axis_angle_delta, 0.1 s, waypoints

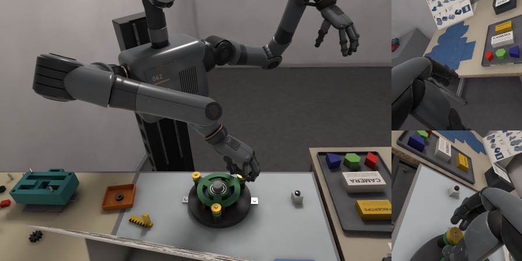R 484 -8 79, 1 0 -100, 87 50 1, 36, tips 17 20 124, 26 73 124, 6 73 125, -13 40 67. L 370 504 281, 0 0 -100, -100 0 0, 96, tips 17 13 122, 29 -106 123, 6 -107 125, -18 -107 121. Base. Camera 935 -371 663, -72 37 -58, 53 84 -12

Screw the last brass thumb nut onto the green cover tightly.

right position: 0.2 0.0 0.0; rotation: 0.15 0.15 0.98 2.4; gripper: 3.6; thumb: 0.0 0.0 0.0; index: 0.0 0.0 0.0; middle: 0.0 -0.1 0.0; ring: 0.0 0.0 -0.2
left position: 0.1 0.0 0.0
base: 0.0 0.0 0.0
